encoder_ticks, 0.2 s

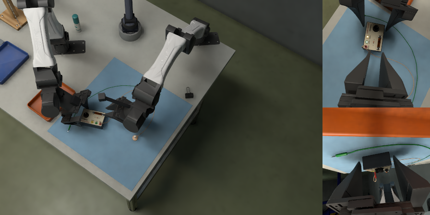R joints 1 11 120 31 51 -62, 404 -215 21, 23 63 -74, -94 34 1, 75. L joints 35 55 44 69 54 108, 429 -115 94, -19 -57 -80, -94 34 -2, 26. Camera 941 -39 1181, -42 10 -90, 12 99 6
2064,2171,3412,2403,2632,1344,75,2441,2673,2546,2838,2666,3274,26

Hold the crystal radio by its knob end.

2069,2173,3412,2403,2633,1347,75,2441,2673,2546,2838,2666,3274,26
